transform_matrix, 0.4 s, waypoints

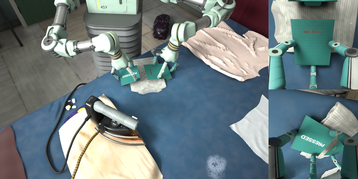R 395 114 34, -8 32 -94, -24 91 33, 102, tips 0 -59 147, 51 29 146, -52 30 146. L 348 290 31, 7 -26 -96, -71 -69 13, 102, tips 0 56 147, 53 -31 146, -52 -30 146. Base. Camera 1056 207 780, -60 -6 -80, -8 100 -1
right matrix: -0.968 -0.238 -0.082 0.395 -0.252 0.912 0.323 0.114 -0.002 0.334 -0.943 0.034; gripper: 0.102; thumb: 0.000 -0.059 0.147; index: 0.051 0.029 0.146; middle: -0.052 0.030 0.146
left matrix: 0.696 -0.714 0.072 0.348 -0.679 -0.688 -0.258 0.290 0.234 0.131 -0.963 0.031; gripper: 0.102; thumb: 0.000 0.056 0.147; index: 0.053 -0.031 0.146; middle: -0.052 -0.030 0.146
base: 0.000 0.000 0.000

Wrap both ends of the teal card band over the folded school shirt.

right matrix: -0.968 -0.238 -0.083 0.396 -0.252 0.912 0.323 0.115 -0.001 0.333 -0.943 0.033; gripper: 0.090; thumb: 0.000 -0.053 0.147; index: 0.043 0.024 0.146; middle: -0.044 0.025 0.147
left matrix: 0.696 -0.714 0.069 0.348 -0.679 -0.687 -0.260 0.290 0.233 0.134 -0.963 0.029; gripper: 0.078; thumb: 0.000 0.052 0.147; index: 0.045 -0.026 0.147; middle: -0.045 -0.026 0.147
